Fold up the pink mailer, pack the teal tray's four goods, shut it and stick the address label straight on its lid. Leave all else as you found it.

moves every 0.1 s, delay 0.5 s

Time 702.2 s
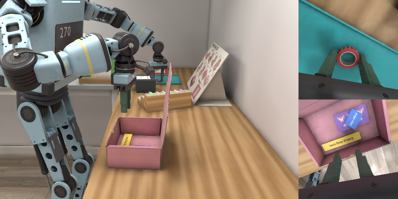C518 R481589484500600500479500402030e411550456 L517625715500600500403500476044e452527718

L488474450
L487477448e502493500
L486478448
L486477447
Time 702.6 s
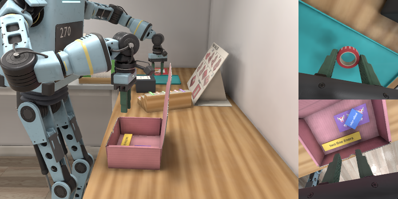C518 R481589484500600500479500402030e411550456 L516608711501600500403501476044e445520722

L487477447
L487478447
L487478448
L487478449
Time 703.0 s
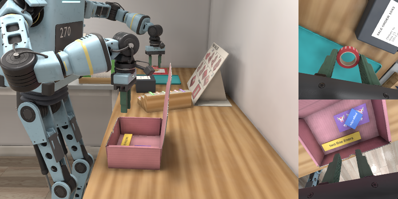C518 R481589484500600500479500402030e411550456 L510596690501600500403501476044e444517723

L487477448e527495483
L487479452
L492487471
L497496490
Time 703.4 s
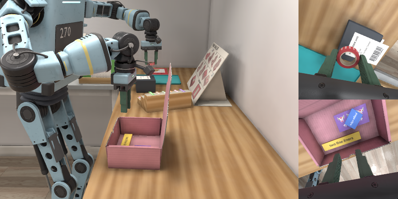C518 R481589484500600500479500402030e411550456 L503586667501600500403501476044e450516720

hold
hold
hold
hold
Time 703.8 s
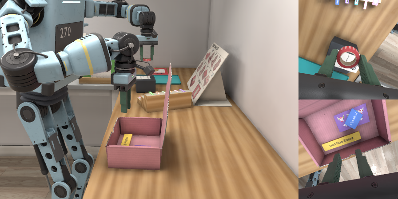C518 R481589484500600500479500402030e411550456 L497577646501600500403501477044e460515713

B500499500
B500496500
B500492500
B500487501
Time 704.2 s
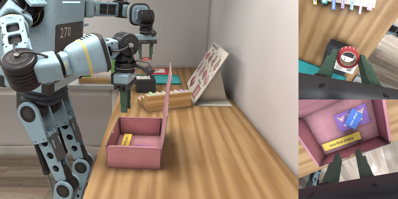C518 R481589484500600500479500402030e411550456 L497577645500600500403500476044e460515713

B501483501
B501479501
B501476500
B501473501
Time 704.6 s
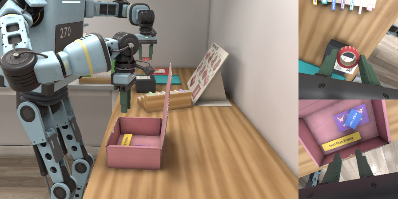C518 R481589484500600500479500402030e411550454 L497577644500600499403500476044e460515711

B501470501
B500467501
B500465501
B501464501
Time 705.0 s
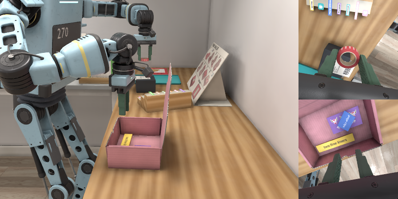C518 R480589476500600500480500402030e410550446 L496577637500600500403500476044e458515703

B501463502
B501462502
B501462501
B501463501
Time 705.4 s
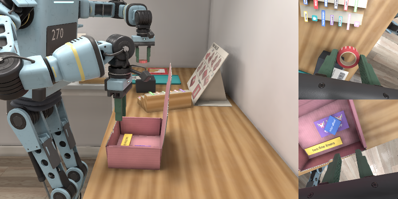C518 R478589463500600500480500402030e408550432 L493577624500600500403500476044e455515689

B501464501
B501465501
B501466501
B501469501
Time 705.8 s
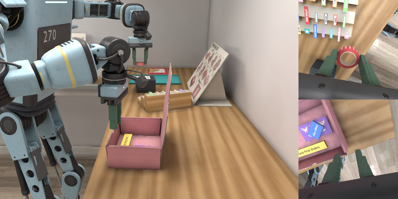C518 R475589447500600500480500402030e405550416 L490577608500600500403500475044e452515673

B501472501
B501475501
B500478501
B500482501
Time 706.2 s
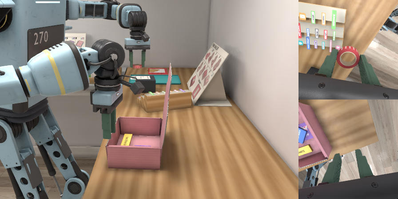C518 R473589432500600500481500402030e403550401 L487577593500600500403500475044e449515658

B500486501
B501490500
B501494500
hold
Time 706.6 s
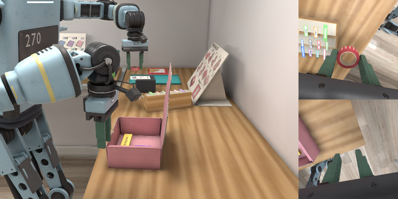C518 R471589420500600500481500402030e402550390 L485577581500600500403500475044e447515648

hold
hold
hold
hold
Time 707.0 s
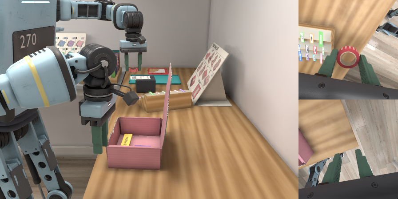C518 R470589415500600500481500402030e401550385 L484577576500600500403500475044e446515643

L504507475
L508515450
L510518439
L510518440500501500500
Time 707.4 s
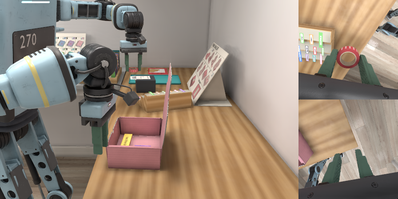C518 R471589415500600500481500402030e401550385 L484577576500600500403500475044e446515643

L509517441e535509450
L508517441e531509447
L509517441e526511445
L509518441
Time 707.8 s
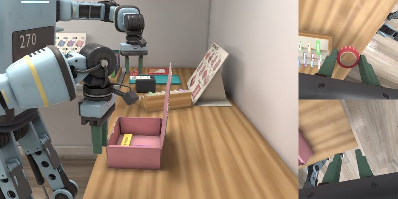C518 R471589415500600500481500402030e401550385 L486581562500600500403500475044e459518630

L509517441
L509518441500501499500
L510518442
L509516446e501509443
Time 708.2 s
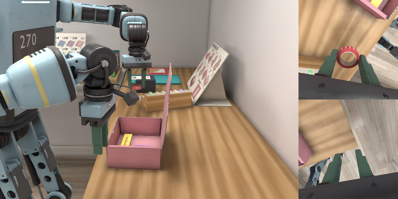C518 R471589415500600500481500402030e401550385 L489588536499600500403500475044e472523607

L506509466
L502503488
hold
hold
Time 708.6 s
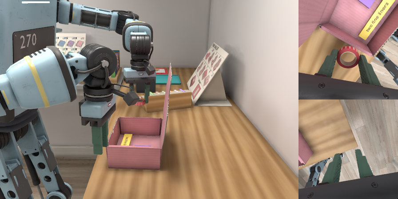C518 R471589415500600500481500402030e401550385 L492596510500600500403500476044e476529581

hold
hold
L500499501
hold
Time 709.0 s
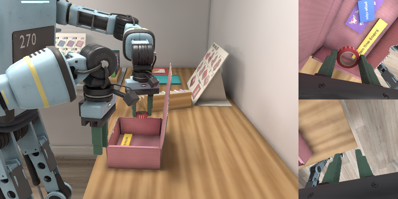C518 R471589414500600500481500402030e401550385 L494600497500600500403500476044e476530572

hold
hold
hold
L501515503
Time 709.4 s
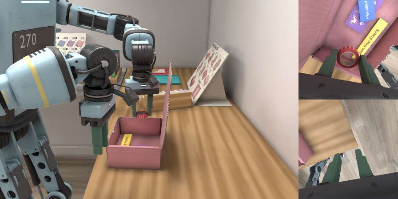C518 R471589414500600500481500402030e401550385 L494600498500600500403500476044e476530572

L502530505
L502538504
L501537501
L500537500
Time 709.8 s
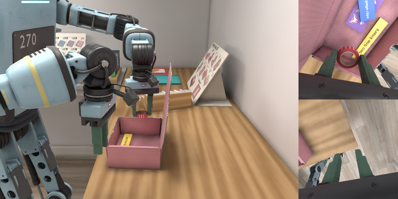C518 R471589414500600500481500402030e401550385 L494600498500600500403500476044e476530572

L500533500e495515492
L500524500
L500515500500499500500
L500506500
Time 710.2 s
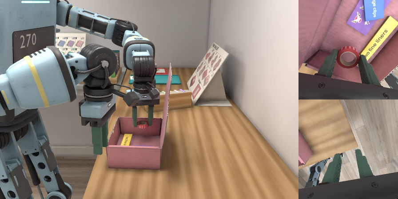C518 R471589415500600500481500402030e401550385 L495614499500600500403500476044e474538571

L500502500
hold
hold
L500500500500500500514
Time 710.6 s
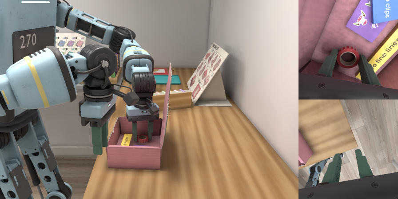C518 R471589415500600500481500402030e401550385 L495625499500600500403500476044e472544568

L500497500500500500513
L500480500
L500461500
R501498501501497499500 L500453502499501500500
R503497502502493498500 L500456505e508475513
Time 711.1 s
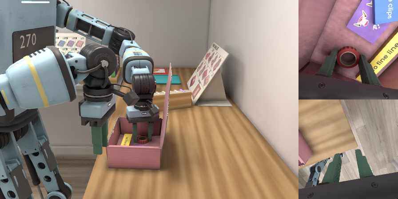C518 R471589415500600500481500402030e401550385 L495625499500600500403500476045e472544568

R507494505504486496500 L501461509498502501500
R510490507506480495500 L501468513497504502500
R511489508507477494500 L501475516497505502500
R511489508507477493500 L501478516497505501500
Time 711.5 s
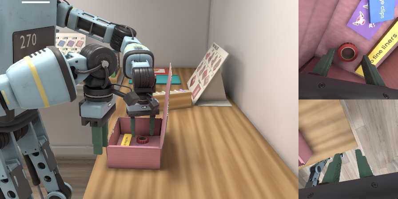C518 R471589415500600500482500402030e401550385 L495614499500600500403500476057e474537572

R511489508507477493500 L501479515497504501500
R511489509508476494500 L500480515497504501500
R511489509508476494500 L501480516496505501500
R510488509507476493500 L501480516496505502500
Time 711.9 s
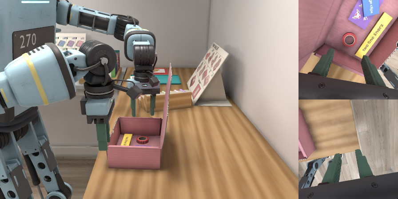C518 R474586417505600508505508400030e402548384 L495599504499600496402498480057e476530581

R510488509507477493500 L501480516497504502500
R510488509507477494500 L501480515497504501500e497488519
R510489508507476494500 L501480515497504501500
R509489508507476493500 L501480515497504501500
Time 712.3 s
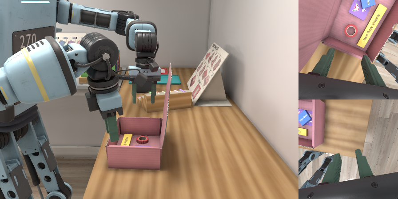C518 R479581421510597522541516410030e403547384 L496589511497600491401496487057e476526591

R509488509508477493500 L501479516496505501500
R510488508507477494500 L502479516496505501500
R514488509507477494500 L505480515497504502500
R519489509507477494500 L511481513497504502500
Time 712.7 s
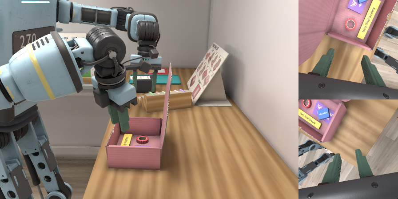C518 R483576424510593535571518432030e407547386 L496580518495599486400494494057e475521600

R530490509506479494500 L524483508497504501500
R540492509505483495500 L535486503498503501500
R544495507503491497500 L539492497
R542499505 L540497493e509495474
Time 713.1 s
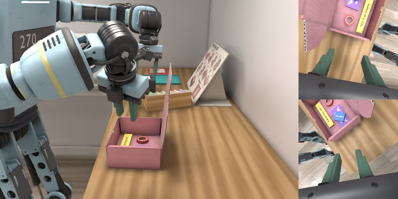C518 R488571428504588547592515464030e415546390 L497571525492598482400492501057e472518607

R533500503 L532500493500500499500e507495476
R516500501 L516500496
hold
hold
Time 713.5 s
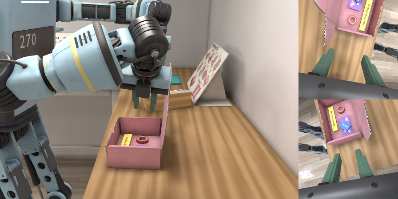C518 R502567431496583555599510492030e431539402 L508564527489597479401490507057e474517603

R500501500499500500500
R501500500
hold
R500506504500500500515 L500507499500500500488
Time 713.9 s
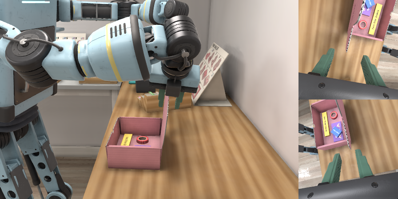C518 R513566432496583556599509493030e439533409 L519564525489597478401491507057e476515596

R500519513 L499522495
R501527519 L498531492
R501525518 L497529493
R500520515500500499500 L498524495
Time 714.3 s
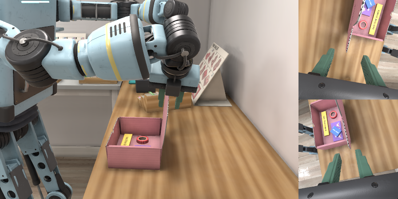C518 R513566433496583555599509493030e439533410 L519564525490597479401491507057e476515596

R498520513 L497523495
R499516510 L498518496
R500508505 L499510498
R500502501
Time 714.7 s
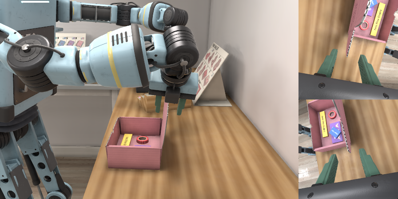C518 R513575438496583555599509493045e439539412 L518574522489597479401491507045e476521595

hold
hold
hold
R500500500500500500460 L500500500500500500460
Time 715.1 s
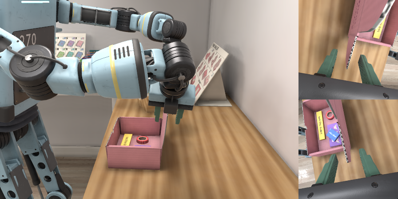C518 R513582443497583555599509493045e438542413 L517582521489597479401491507045e475525593

R500500500500500500460 L500500500500500500460
R500500500500500500460 L500500500500500500463
hold
hold
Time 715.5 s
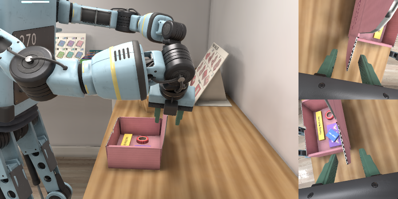C518 R513582443497583555599509493045e438543413 L517582521490597479401491507045e475525593

hold
hold
hold
hold
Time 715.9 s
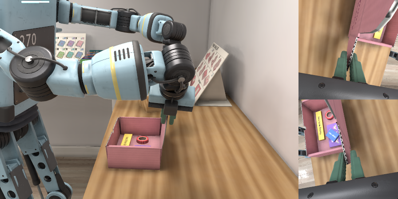C518 R513582443497583555599509493003e438543413 L517582521490597479401491507003e475525593

hold
R501500500
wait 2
R497500501499510500500 L497499499501490499500
R493500502498520500500 L493499499502480499500e499496510
R490499503498523499500 L490499498502477500500e499495511
R490500504498523500500e475515478 L490499498502477500500e499496508
R491500505498523500500 L492499497502476500500
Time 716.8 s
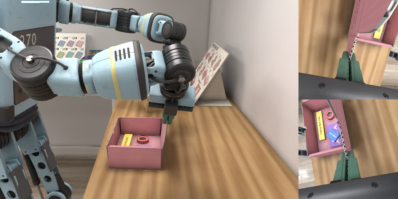C518 R513582443496583555599509493002e438542414 L517582521490597479401491507002e475525593

R492500506498523500500 L493499496502476500500
R492500506498523501500 L492499495502476500500
R492500507498523501500 L492499494502477501500
R493500508498523500500 L493499494502477500500
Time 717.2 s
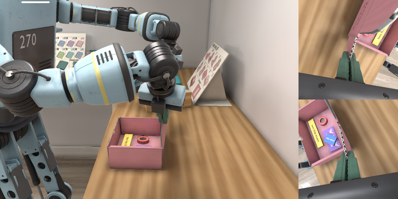C518 R509582444514585551592508462002e427550404 L514582520498598479403492475002e475523598

R494500508498523500500 L494500493502477500500
R495500508498523501500 L494500492502476500500
R495500509498523501500 L494500492502476500500e503495489
R495500509498523500500 L494500492502477500500
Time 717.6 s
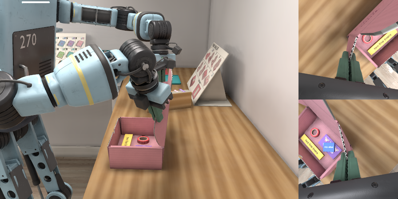C518 R506581446530586540573507432002e419554399 L511582519505598482418493443002e475523599

R496501509498522499500 L495500492502477499500
R497501510498523499500 L495501492502477499500
R497501510498523498500 L496500491502477498500
R497501510498522498500 L496501491502477498500
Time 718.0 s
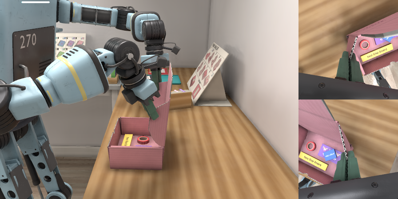C518 R504581450542587525544505410002e417558400 L508582516511599488444496417002e476522596

R496502510498522496500 L495502491501477496500
R492505509499519491500 L491504493500481491500
R487507508499515486500 L486507495499485485500
R483511505499509481500 L483510497499491481500e500504497
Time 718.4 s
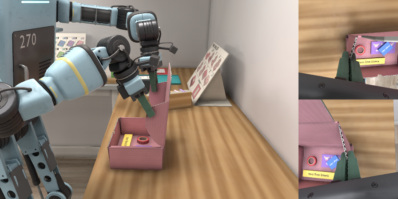C518 R502581454549587506510502401002e419561405 L506582513516599495476499403002e477522590

R482513502499503479500 L481512499499496478500e500506497
R482515500498499478500 L481515501500500477500e499510496
R483516499496497478500 L483516502501503477500
R485517498495494478500 L485517504502506478500
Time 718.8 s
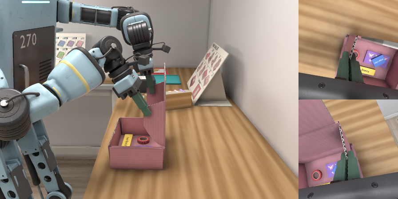C518 R499583457560579490481502402002e417568411 L502583510530595500505499400002e477523586

R487517498494493480500 L487517504503507480500
R492511499496496488500 L491511502502505488500
R497504500498499497500
hold
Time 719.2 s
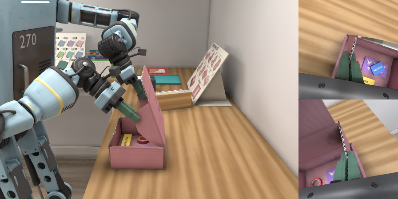C518 R491589458583555487481506402002e399575405 L494589510560580499505495400002e476527585

hold
L500501500500500500540
L500501500500500500540
L501501500500500500540
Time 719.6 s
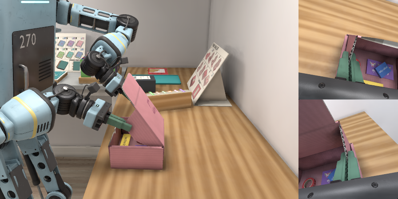C518 R487593457592537491489504401002e388576402 L491593511574567496497497400002e476532582

L501500500500500500539
hold
hold
hold
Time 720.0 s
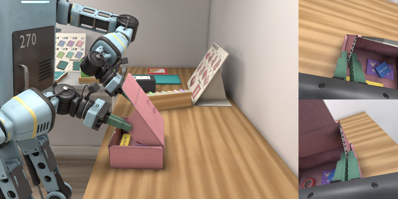C518 R487593457592537491489504401002e388576402 L490593511574567496497497400022e476532582

hold
hold
hold
L494494500500500501500
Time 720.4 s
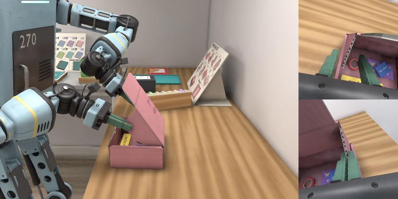C518 R487593458592538491489504401002e388576402 L491593511574567496497497400042e476532582

L481483500501501502500e503491497
L471473499502506506500e504483500
L467468496503513513500e504476508
L471466493505518518500e503470513
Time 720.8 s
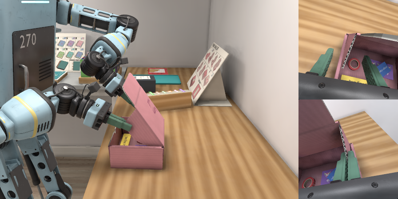C518 R487593458592538491489504401002e388576402 L491593511574567496497497400061e476532582

L478467491507521519500
L487466488508523518500
L493466486508525517500
L497466485508525515500
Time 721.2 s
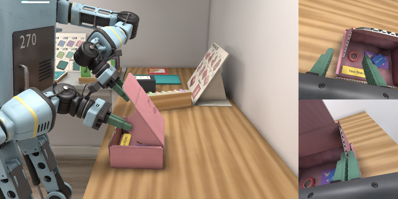C518 R487593458592538491489504401002e388576402 L480583511567574491488499401061e477525583

L500466484508525514500
L503470482507526513500
L507477480505528510500
L513486476503529507500
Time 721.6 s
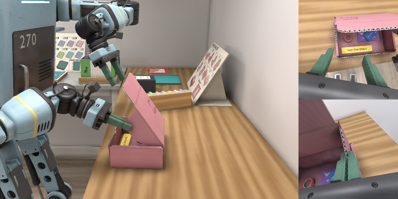C518 R487593458592538491489504401002e388576402 L473568506541590483455503411061e477512588

L519495472501529503500e502501481
L523502470499530500500e502505479
L524505469498530499500e501509478
L524505469497530499500e500510475
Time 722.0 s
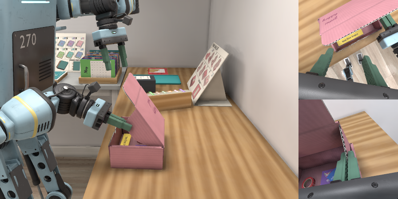C518 R487593458592538491489504401002e388576402 L474556499517597482424501435061e478505585

L524505469497530499500
L519505477498523499500
L509503489499511499500
hold
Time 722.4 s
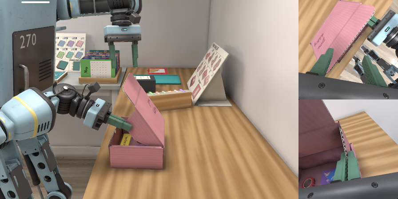C518 R487593458592538491489504401002e388576402 L483555486505597478403499475061e478507575

hold
hold
hold
L507511499
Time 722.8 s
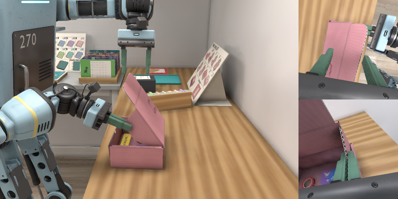C518 R487593458592538491489504401002e388576402 L490557476498597474400499507061e477510566

L511521499500501500500
L505523499
L495519500
L489519501
